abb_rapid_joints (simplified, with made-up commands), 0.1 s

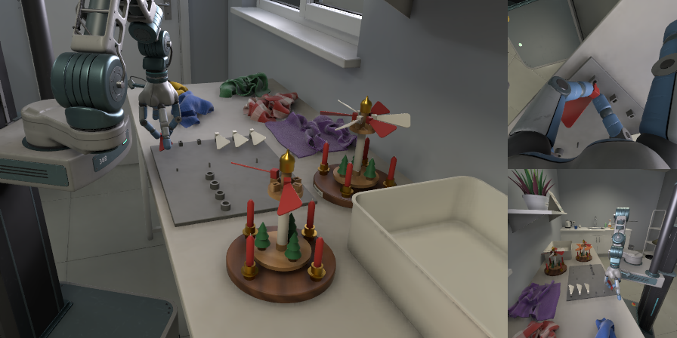R joints 27 -119 28 115 0 37 62, 195 284 60, 0 0 -100, 87 50 0, 7, tips 0 -12 157, 118 0 144, 0 14 157, -118 0 144. Torso joints 581. Base. Camera 683 -854 563, -16 88 -45, 98 19 3
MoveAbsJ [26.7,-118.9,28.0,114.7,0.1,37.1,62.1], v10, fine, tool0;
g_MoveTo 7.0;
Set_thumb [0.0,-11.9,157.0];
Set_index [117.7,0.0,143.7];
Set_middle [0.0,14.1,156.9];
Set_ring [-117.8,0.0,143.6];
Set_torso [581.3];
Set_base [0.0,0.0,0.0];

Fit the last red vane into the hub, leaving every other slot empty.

MoveAbsJ [29.4,-116.9,21.1,118.3,0.1,40.3,52.0], v300, fine, tool0;
g_MoveTo 0.0;
Set_thumb [0.0,-3.5,153.6];
Set_index [110.7,0.0,148.7];
Set_middle [0.0,2.7,150.5];
Set_ring [-110.8,0.0,148.6];
